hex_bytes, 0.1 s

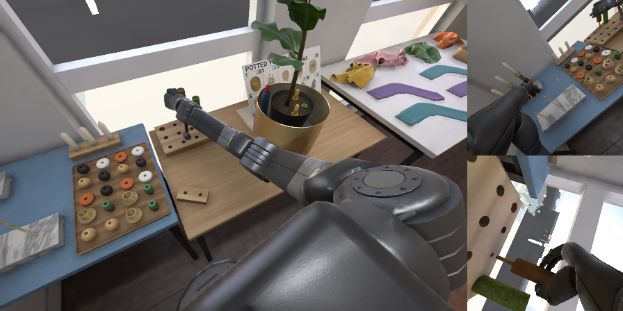R -212 526 694, 17 41 90, -98 -1 19, 26, tips 15 25 124, 23 67 125, 6 66 125, -10 43 55, -22 42 51. L -542 341 -13, 1 100 0, 36 0 -93, 96, tips 15 31 112, 21 -124 112, 4 -125 113, -13 -125 110, -29 -121 89. Base. Head -36 52. Camera 679, 1 80 60, 100 -2 0

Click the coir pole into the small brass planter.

7DE7EB7E08077FD7F0E0E800800800800800800800800800800800800800800800800800800800800800000800800800800800800800800800800800800800800800800800800800800
